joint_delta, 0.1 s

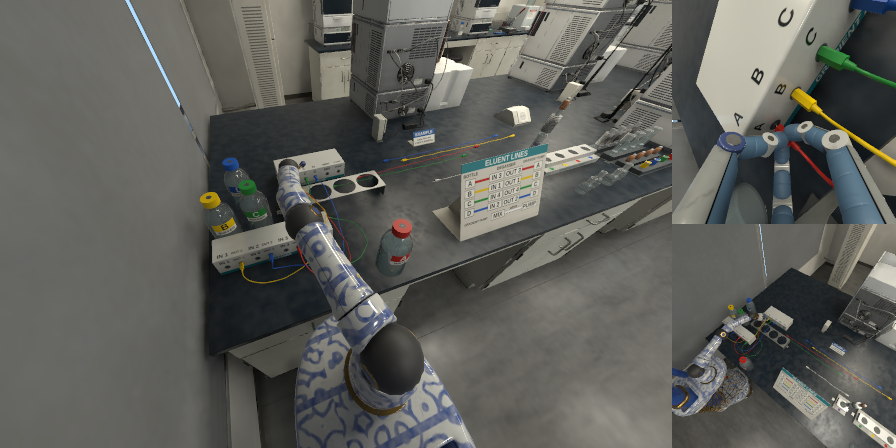R joints -16 79 -44 35 54 36 165, 873 44 50, 65 0 -76, -76 -1 -65, 0, tips 0 -3 138, 11 2 143, -10 3 143. Torso joints 496. Base. Camera 13 124 717, 62 -23 -75, -35 -94 0

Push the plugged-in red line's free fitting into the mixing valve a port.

R503508501491502486501519t500513491i471487475m529487475 B500500500
